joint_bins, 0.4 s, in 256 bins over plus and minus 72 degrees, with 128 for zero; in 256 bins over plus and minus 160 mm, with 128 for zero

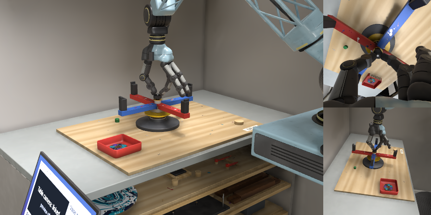R joints -41 41 -44 96 33 57 132, 741 129 152, 0 1 -100, -84 -55 0, 10, tips 0 -14 174, 30 109 169, 0 19 178, -30 110 169. Torso joints 534. Camera -524 1037 559, 77 -57 -29, -59 -81 0

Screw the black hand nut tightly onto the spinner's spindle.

128 128 128 128 128 128 129 62 128 123 129 128 134 123 128 134 129 128 133 123 128
